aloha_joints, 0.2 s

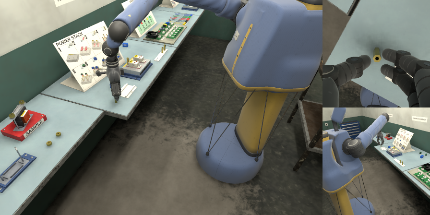R joints 110 -7 -119 66 -69 30 -112, 866 198 871, 0 0 -100, 10 -100 0, 18, tips 0 -21 177, 15 19 178, -15 19 178. Torso joints 561. Base. Camera 751 1184 1579, -10 -77 -63, -99 11 3
[1.914, -0.116, -2.078, 1.154, -1.198, 0.528, -1.958, 0.11, 0.000, -0.021, 0.177, 0.015, 0.019, 0.178, -0.015, 0.019, 0.178, 0.561, 0.000, 0.000, 0.000]

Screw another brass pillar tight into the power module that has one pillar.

[1.913, -0.117, -2.078, 1.153, -1.197, 0.528, -1.958, 0.05, 0.000, -0.016, 0.177, 0.015, 0.014, 0.178, -0.015, 0.014, 0.178, 0.561, 0.000, 0.000, 0.000]
